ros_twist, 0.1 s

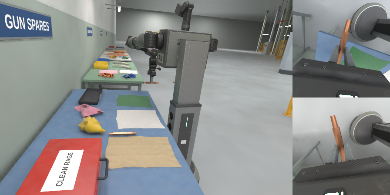R 399 -202 933, 0 0 -100, -100 0 0, 18. L 421 107 927, 0 1 -100, -100 1 0, 18. Base. Camera -1260 675 1351, 91 -28 -32, -28 -96 7

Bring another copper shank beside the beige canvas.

right_twist: {linear: {x: -0.002, y: 0.005, z: 0.000}, angular: {x: 0.00, y: 0.00, z: 0.00}}
right_gripper: {position: 0.000}
left_twist: {linear: {x: 0.000, y: 0.000, z: 0.000}, angular: {x: 0.01, y: 0.00, z: 0.04}}
left_gripper: {position: 0.009}
cmd_vel: {linear: {x: -0.003, y: 0.000}, angular: {z: 0.00}}
